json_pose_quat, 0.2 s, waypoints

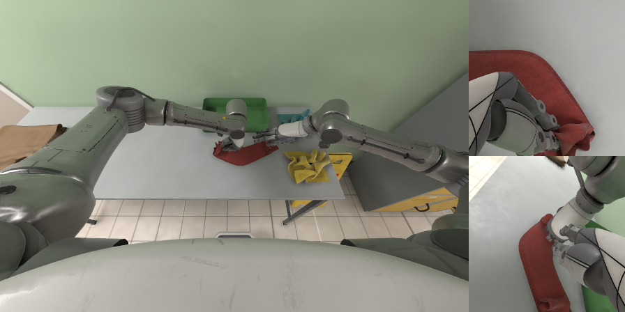R 502 -192 918, 0 1 -100, 31 95 0, 39, tips 30 105 101, 29 155 105, 5 165 110, -19 157 106. L 574 50 836, 28 61 -74, 31 67 67, 0, tips 17 -42 136, 27 -55 136, 7 -55 136, -11 -51 132. Base. Head 0 57. Camera 126 -2 1454, 54 0 -84, 0 -100 0
{"right": {"position": [0.502, -0.192, 0.918], "rotation": [0.001, -0.157, -0.988, -0.002], "gripper": 0.039, "thumb": [0.030, 0.105, 0.101], "index": [0.029, 0.155, 0.105], "middle": [0.005, 0.165, 0.110], "ring": [-0.019, 0.157, 0.106]}, "left": {"position": [0.574, 0.050, 0.836], "rotation": [0.078, 0.200, 0.911, 0.353], "gripper": 0.000, "thumb": [0.017, -0.042, 0.136], "index": [0.027, -0.055, 0.136], "middle": [0.007, -0.055, 0.136], "ring": [-0.011, -0.051, 0.132]}, "base": [0.000, 0.000, 0.000], "head": [0.001, 0.999]}

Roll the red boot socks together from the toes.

{"right": {"rotation": [0.001, -0.152, -0.988, -0.001], "thumb": [0.030, 0.104, 0.102], "index": [0.028, 0.154, 0.106]}, "left": {"position": [0.570, 0.044, 0.838], "rotation": [0.079, 0.199, 0.905, 0.366], "thumb": [0.022, -0.080, 0.118], "index": [0.020, -0.035, 0.127], "middle": [0.006, -0.045, 0.130], "ring": [-0.011, -0.052, 0.132]}, "head": [0.002, 0.998]}
